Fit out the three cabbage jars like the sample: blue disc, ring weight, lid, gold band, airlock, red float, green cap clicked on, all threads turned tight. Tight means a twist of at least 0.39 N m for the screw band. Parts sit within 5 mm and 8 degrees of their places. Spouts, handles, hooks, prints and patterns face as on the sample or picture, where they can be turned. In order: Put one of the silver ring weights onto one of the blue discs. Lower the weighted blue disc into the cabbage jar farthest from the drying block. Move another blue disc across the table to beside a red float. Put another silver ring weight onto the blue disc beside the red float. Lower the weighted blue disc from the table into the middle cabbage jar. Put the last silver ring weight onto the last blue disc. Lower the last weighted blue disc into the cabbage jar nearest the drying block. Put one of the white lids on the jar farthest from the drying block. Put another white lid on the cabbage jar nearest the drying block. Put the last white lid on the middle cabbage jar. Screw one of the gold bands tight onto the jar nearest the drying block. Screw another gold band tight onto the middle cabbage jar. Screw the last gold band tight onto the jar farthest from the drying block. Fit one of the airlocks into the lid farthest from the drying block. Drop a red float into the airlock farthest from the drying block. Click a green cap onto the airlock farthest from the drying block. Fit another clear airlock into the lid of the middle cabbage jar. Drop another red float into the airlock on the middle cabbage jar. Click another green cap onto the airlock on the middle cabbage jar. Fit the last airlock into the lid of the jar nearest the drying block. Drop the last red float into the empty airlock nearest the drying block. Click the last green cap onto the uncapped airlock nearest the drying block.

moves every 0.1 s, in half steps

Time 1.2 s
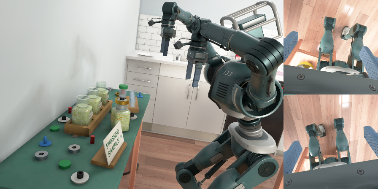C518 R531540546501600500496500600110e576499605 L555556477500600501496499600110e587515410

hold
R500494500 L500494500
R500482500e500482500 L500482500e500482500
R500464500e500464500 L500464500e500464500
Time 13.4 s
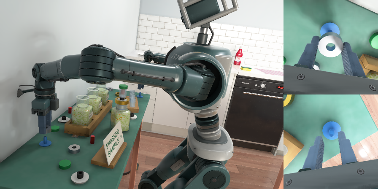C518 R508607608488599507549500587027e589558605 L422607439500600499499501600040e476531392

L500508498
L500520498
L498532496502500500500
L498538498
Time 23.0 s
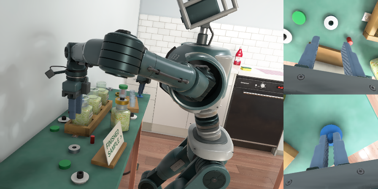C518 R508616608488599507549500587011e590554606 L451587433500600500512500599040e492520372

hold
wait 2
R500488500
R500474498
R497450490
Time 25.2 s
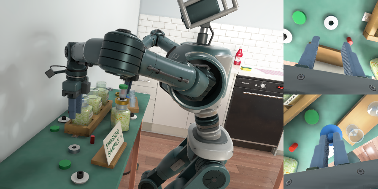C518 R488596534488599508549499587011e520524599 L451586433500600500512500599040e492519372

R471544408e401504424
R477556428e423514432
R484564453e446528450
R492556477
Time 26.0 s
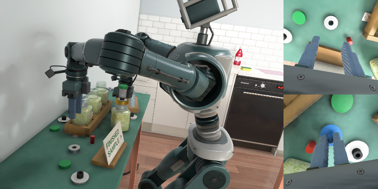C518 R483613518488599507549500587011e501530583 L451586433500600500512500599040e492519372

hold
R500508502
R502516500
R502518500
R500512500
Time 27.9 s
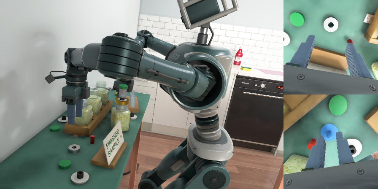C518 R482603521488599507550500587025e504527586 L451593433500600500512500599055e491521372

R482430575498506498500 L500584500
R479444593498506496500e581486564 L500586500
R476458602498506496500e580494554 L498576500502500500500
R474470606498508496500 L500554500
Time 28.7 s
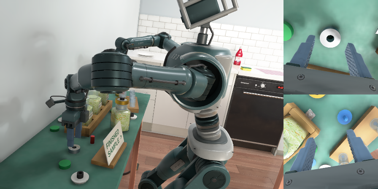C518 R472589563493600505559500581056e534528606 L451612433499600500513500599055e487530373

R472498610498508496500
R473504612498508496500e525510510
R474510610498508498500e514506505
R474514610498508498500
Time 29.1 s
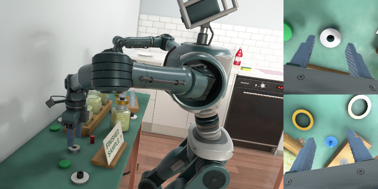C518 R466590586496600502563500577056e539530609 L451612433499600500513500599055e487530373

R472518608498508498500
R474526608498508498500
R474532606498506498500
R474542602500506498500
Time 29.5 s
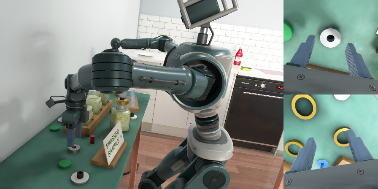C518 R461596609499600500567501574056e537533609 L451612433499600500513500599055e487530373

R473550594500506498500
R478562579500506498500
R483568559500504498500
R489560533500502500500
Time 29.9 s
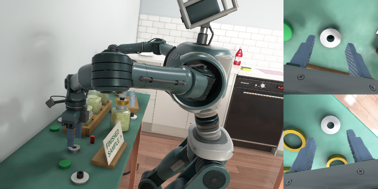C518 R457609624501600499570500572056e529537606 L451612433499600500513500599055e487530373

R493542512e481512492
R498520502
R498504500
hold
hold
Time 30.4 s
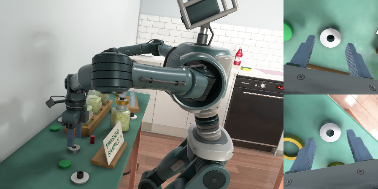C518 R456612625500600499570500572056e526539605 L451612433499600500513500599055e487530373

L500510500e498494504
L500522500e493502508
L500534500
R500502500 L500540498
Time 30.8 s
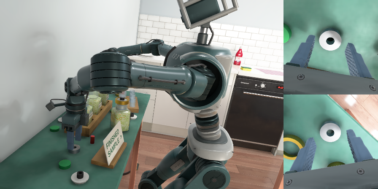C518 R456612625500600500570500571056e526539605 L451616433499600500513500599055e486531374

L500532498
L500518500
hold
hold
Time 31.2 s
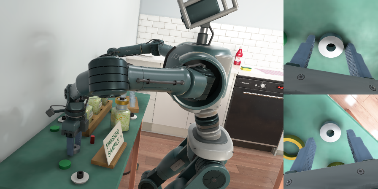C518 R456613625500600500570500571056e526539605 L451621433499600500513500599055e485533375

L500500500498500500481
hold
hold
hold
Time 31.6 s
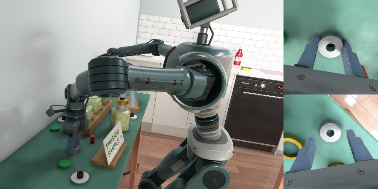C518 R456613625500600500570500571056e526539605 L451621433499600499513501599040e485533375

hold
L500500500500500500493
L500500500500500500504
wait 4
L500488500
L500472500
L500444502
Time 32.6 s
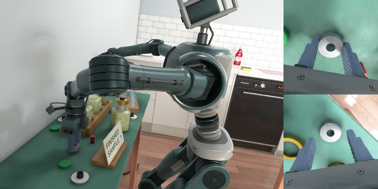C518 R456613625500600500570500571056e526539605 L451617433499600499513501599040e486532375

L502422504500498500500
L507406519500496500500
L513404535500492500500e503456510
L522412558500488500500e494450526
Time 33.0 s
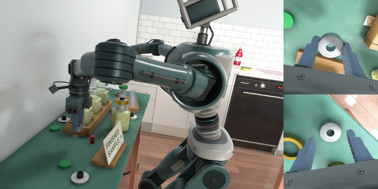C518 R456613625500600500570500571056e526539605 L452598438499600500508500600040e488525374

L529424572500484500500e485454543
L532438585500480500500e478458554
L533448589500478500500e475462562
L535456595502478498500e475466570
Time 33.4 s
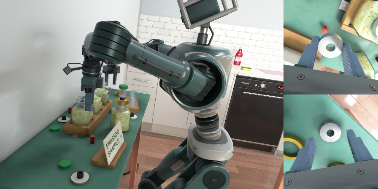C518 R456612625500600500570500571056e526539605 L459586456499600499494500600040e483516385

L537464597502480498500e476470578
L536472601502478500500e479470585
L538480601500478500500e483472591
L538488601500476500500
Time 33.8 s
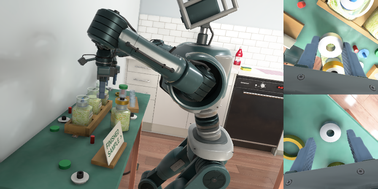C518 R456613625500600500570500571056e526539605 L467580477500600500479500598040e479509402

L538494603502476500500
L538504603502478500500
L536514601502478500500
L537528597502478500500e502504600
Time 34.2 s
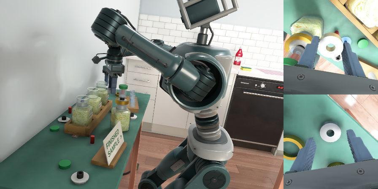C518 R456613625500600500570500571056e526539605 L475582499500600500462500593040e477508423

L535542593502480500500
L530560583500482502500
L525574570500484502500
L518582550502488500500
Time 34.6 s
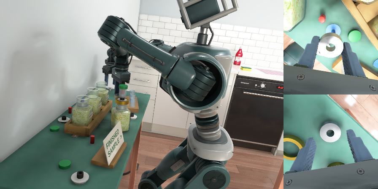C518 R456613625500600500570500571056e526539605 L481595515499600500451500587040e478513443

L510580531502494500500
L503562512
L502540504
L500518500500500500500
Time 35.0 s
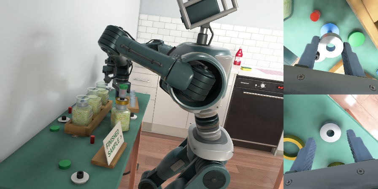C518 R456613625500600500570500571056e526539605 L482607518499600501450499586040e478521449

hold
hold
hold
L500510500
L502522498
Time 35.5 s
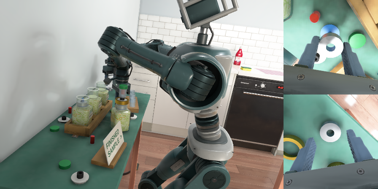C518 R456613625500600500570500571056e526539605 L482608518499600500449499586040e477521450

L502534498
L502538500
L500540500
L500536500e501516512
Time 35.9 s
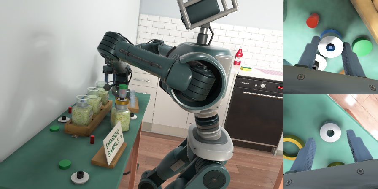C518 R456613625500600500570500571056e526539605 L482616518499600500450499586040e477526451

L500528500
L500516500
L500506500
hold
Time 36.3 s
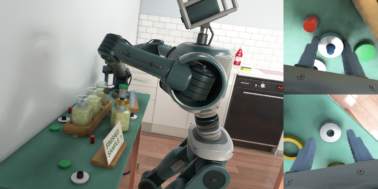C518 R456613625500600500570500571056e526539605 L482620518499600500450499586040e477528452

hold
hold
L500500500500500500510
L500500500500500500506
hold
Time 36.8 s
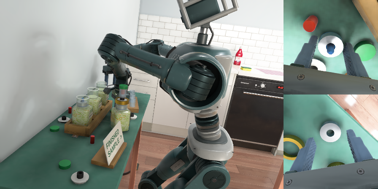C518 R456613625500600500570500571056e526539605 L482619518499600500450499586046e477528452

hold
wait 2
L500494500
L500486500
L500482500
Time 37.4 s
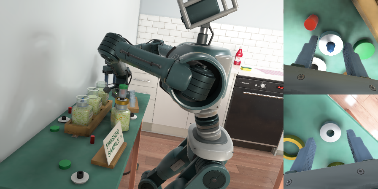C518 R456613625500600500570500571056e526539605 L482618518499600500450499586046e477527452

L502486500
L500492500
hold
hold
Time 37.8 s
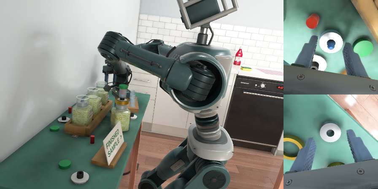C518 R456613625500600500570500571056e526539605 L482616518499600500450499586046e477526452

L500500502500498500462
hold
hold
hold
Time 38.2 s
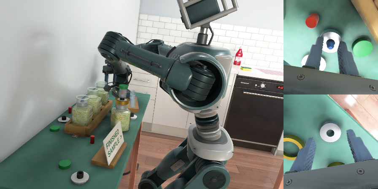C518 R456613625500600500570500571056e526539605 L482616518499600500449499586022e477526452

hold
hold
L500500500500502500495
hold
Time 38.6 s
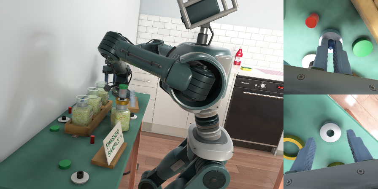C518 R456613625500600500570500571056e526539605 L482616518499600500449499586011e477526452

hold
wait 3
L500488500
L500474498
L498450498
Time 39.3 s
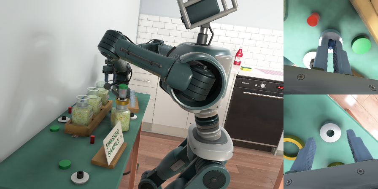C518 R456613625500600500570500571056e526539605 L482613518499600500450499586011e477524451

L494430498
L484412497
L473404492
L461404487
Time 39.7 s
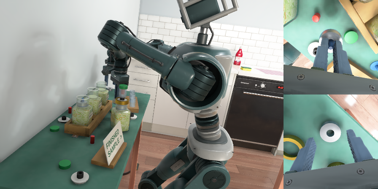C518 R456613625500600500570500571056e526539605 L478594516499600500449499586011e478516446

L453408482e504462468
L445414480e506464472
L437420479
L430428477
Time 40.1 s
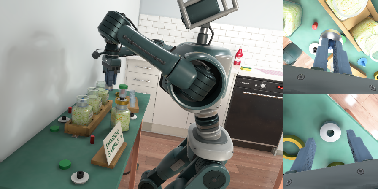C518 R456613625500600500570500571056e526539605 L466577512499600501449499586011e479509440

L424440474
L426462474
L436486477
L459508485
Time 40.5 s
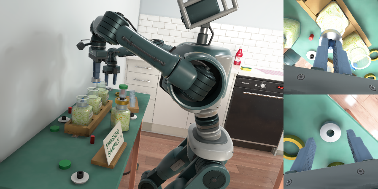C518 R456613625500600500570500571056e526539605 L452570507499600500449499586011e478510436

L481518492
L494514498
L500506500
hold
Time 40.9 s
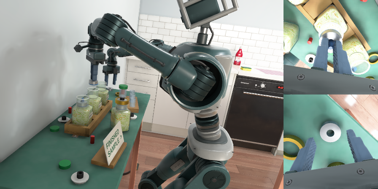C518 R456613625500600500570500571056e526539605 L450573506499600500449499586011e477511436

hold
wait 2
L500510500
L498520502
L498532502
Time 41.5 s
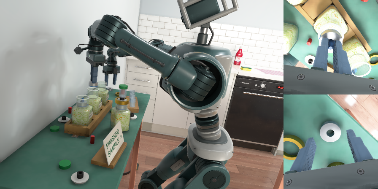C518 R456613625500600500570500571056e526539605 L450576506499600500449499586011e476512436

L500536500500498498500
L502538500
L500536500500500500500
L498534500
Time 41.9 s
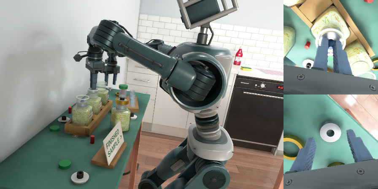C518 R456613625500600500570500571056e526539605 L450584507500600500449500586011e475516437

L500532500
L502524500
L500514500
hold
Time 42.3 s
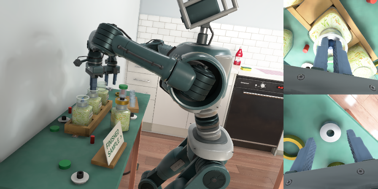C518 R456613625500600500570500571056e526539605 L450588507500600500449500586011e474519437

hold
hold
L500500500500500500510
L500500500500500500505
hold
